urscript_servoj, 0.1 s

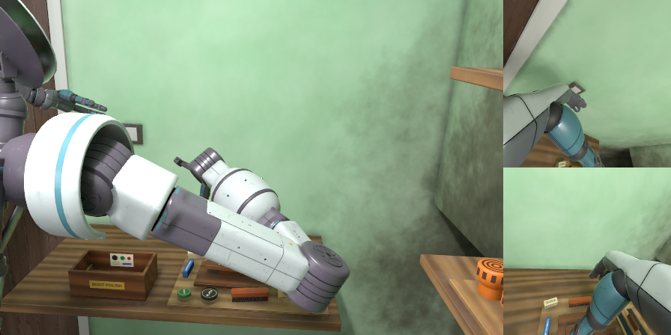R joints 35 62 -19 136 32 -78 76, 599 -286 279, 25 24 -94, 92 -36 15, 77, tips 22 -8 153, 21 123 155, 9 54 93. L joints 59 39 -10 117 70 -72 97, 708 156 558, 15 -97 -20, -91 -21 34, 119, tips 21 14 152, 30 -130 154, 6 -130 154. Torso joints 517. Camera -679 -621 811, 94 15 -29, 17 -98 3
servoj([0.6045, 1.0795, -0.3387, 2.3764, 0.5649, -1.3593, 1.3234]) # right
rq_move(91) # right
set_thumb([0.022, -0.008, 0.153]) # right
set_index([0.021, 0.123, 0.155]) # right
set_middle([0.009, 0.054, 0.093]) # right
servoj([1.0304, 0.6892, -0.1718, 2.0450, 1.2298, -1.2605, 1.6887]) # left
rq_move(0) # left
set_thumb([0.021, 0.014, 0.152]) # left
set_index([0.030, -0.130, 0.154]) # left
set_middle([0.006, -0.130, 0.154]) # left
set_torso([0.517])

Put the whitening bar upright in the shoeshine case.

servoj([0.6620, 1.0041, -0.4720, 2.3228, 0.5201, -1.3698, 1.1869]) # right
set_thumb([0.021, -0.009, 0.153]) # right
set_index([0.021, 0.125, 0.155]) # right
set_middle([0.009, 0.054, 0.094]) # right
servoj([1.0295, 0.6891, -0.1708, 2.0449, 1.2306, -1.2595, 1.6881]) # left
